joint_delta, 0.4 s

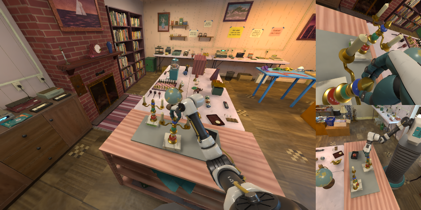R joints 25 31 107 39 -92 -2, 519 -347 1061, 0 0 -100, 97 23 0, 19, tips 14 29 124, 24 64 125, 6 62 125, -10 43 56, -22 42 51. Torso joints 436. Base. Camera 74 -39 1556, 75 -31 -58, -38 -93 0

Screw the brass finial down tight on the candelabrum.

R501431515333468618485t507529489i498485495m499485493r500500500l500500500 B500500500
